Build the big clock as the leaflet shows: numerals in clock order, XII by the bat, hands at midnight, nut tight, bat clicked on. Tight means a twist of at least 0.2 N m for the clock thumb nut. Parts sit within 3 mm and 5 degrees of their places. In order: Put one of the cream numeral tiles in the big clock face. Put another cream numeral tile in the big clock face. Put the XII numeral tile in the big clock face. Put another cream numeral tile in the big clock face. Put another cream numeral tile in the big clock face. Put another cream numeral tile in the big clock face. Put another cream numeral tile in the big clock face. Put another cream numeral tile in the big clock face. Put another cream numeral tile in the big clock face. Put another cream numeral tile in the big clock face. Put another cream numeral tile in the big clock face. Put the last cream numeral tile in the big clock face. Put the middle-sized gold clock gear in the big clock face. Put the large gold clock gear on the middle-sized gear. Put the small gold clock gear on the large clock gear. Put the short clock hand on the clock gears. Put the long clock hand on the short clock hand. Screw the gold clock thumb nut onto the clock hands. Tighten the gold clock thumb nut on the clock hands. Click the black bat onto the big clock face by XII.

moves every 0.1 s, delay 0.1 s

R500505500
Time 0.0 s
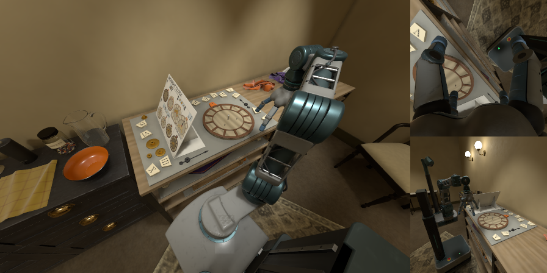C549 R580605371500600500421500439161t500407658i593500658m500593658r407500658e554550309 E461549

R500502499e499497500
R499496499e499491499
R499488499e498484499
R500481500e494479500
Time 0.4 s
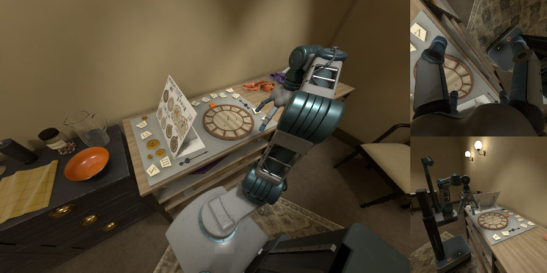C549 R580606371500600500421500439161t500407658i593500658m500593658r407500658e554551309 E461549

R500476500e490476500
R499475500e492476499
R499478500e497477499
R500479500e499477500
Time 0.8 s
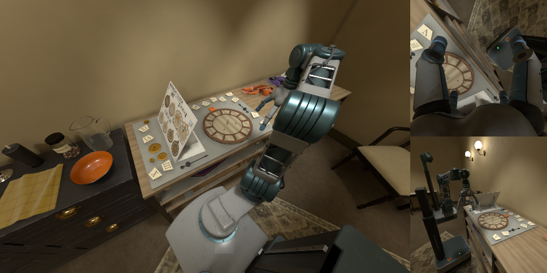C549 R580604371501600500421500439161t500407658i593500658m500593658r407500658e552551309 E461549

R500480500e500477500
R499481500e502477501
R500486499e509478501
R500494499e508486501
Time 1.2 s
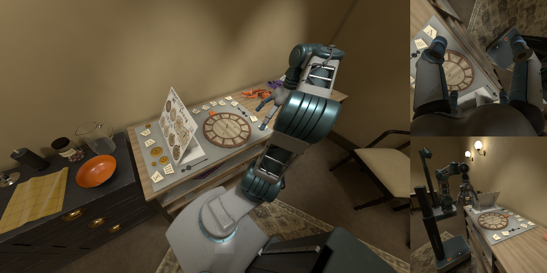C549 R580605371500600500421500439161t500407658i593500658m500593658r407500658e552551309 E461549

Re503495500
R499506500
hold
hold
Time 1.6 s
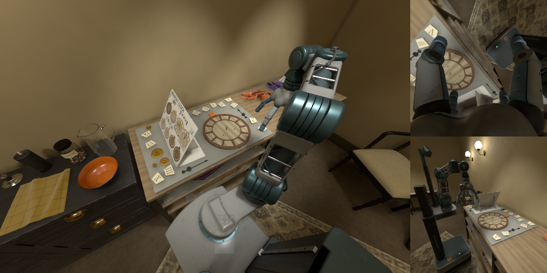C549 R580606371500600500421500438161t500407658i593500658m500593658r407500658e554550309 E461549

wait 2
Ri506500497r494500497
Ri517500491r483500491
Ri519500490r481500490
Ri521500487r479500487
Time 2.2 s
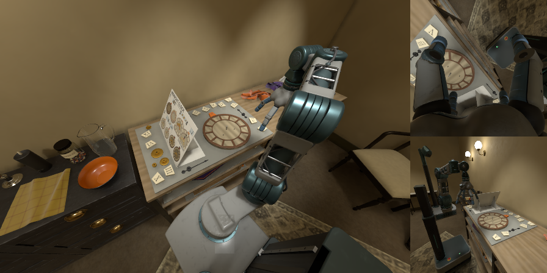C549 R580606371500600500421500439161t500407658i596500656m500593658r404500656e554550309 E461549

Ri517500488r483500488
Ri512500491r488500491
hold
hold
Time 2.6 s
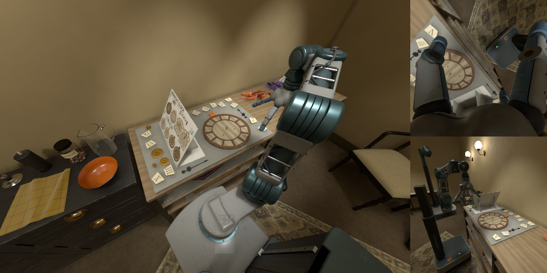C549 R580606371500600500421500439161t500407658i621500641m500593658r379500641e554550309 E461549

Rt500507500m500493500
Rt500512500m500488500
R500504499t500511500m500489500e494499500
Rt500511499m500490499e493499500
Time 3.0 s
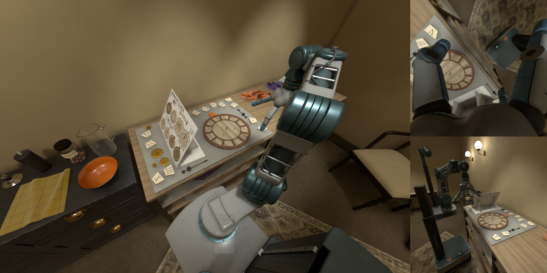C549 R580606371500600500421500439154t500414658i624500639m500587658r376500639e554550309 E461549

Rt500511500m500489500
R499504500t500511500m500489500
Rt500512500m500489500
Rt500511500m500489500
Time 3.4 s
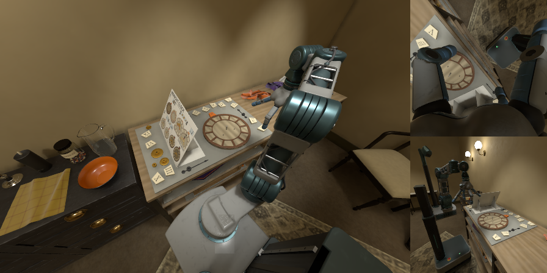C549 R580605371500600500421500439124t500430658i624500639m500572658r376500639e553550309 E461549

Rt500512500m500489500
Rt500512500m500489500
Rt500512500m500489500
Rt500512500m500488500
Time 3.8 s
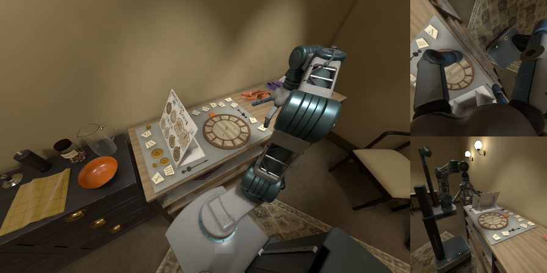C549 R580605371500600500421500439099t500443658i624500639m500561658r376500639e553550309 E461549

Rt500512500m500488500
Rt500511500m500488500
Rt500506500m500488500
Rt500503500m500494500
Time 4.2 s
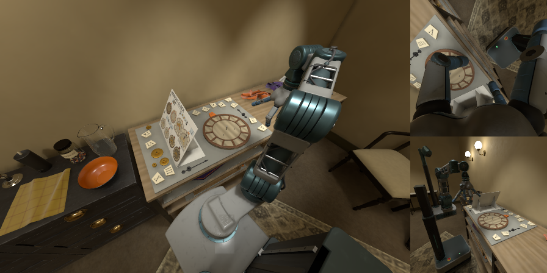C549 R580605371500600500421500439067t500460658i624500639m500545658r376500639e553550309 E461549

Rm500498499
Rt500505499i499500500m500494498r501500500
Rt500501500i501500499m500498500r499500499
Ri501500499r499500499
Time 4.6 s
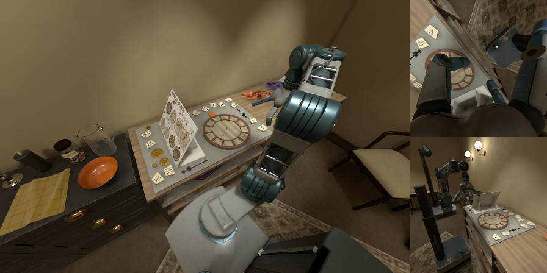C549 R580605371500600500421500439057t500463657i623500639m500539657r377500639e553550309 E461549

Rt500498500
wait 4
B499500501
B493500508
B483500520
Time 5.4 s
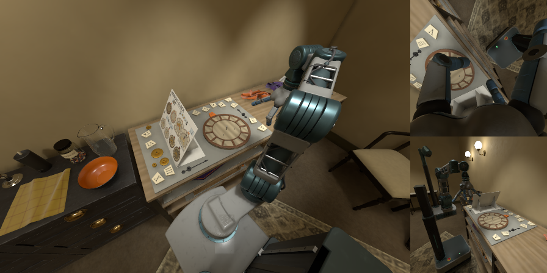C549 R580605371500600500421500439059t500462657i624500638m500539658r376500638e553550309 E461549

B472499533
B462498545
B453498555
R499504500 B446497563
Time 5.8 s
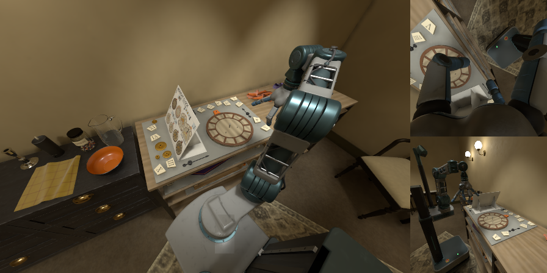C549 R580605371500600500421500439059t500462657i624500638m500539658r376500638e553550309 E461549

B440496570
R499505500 B437496574
B435496573
B436495574
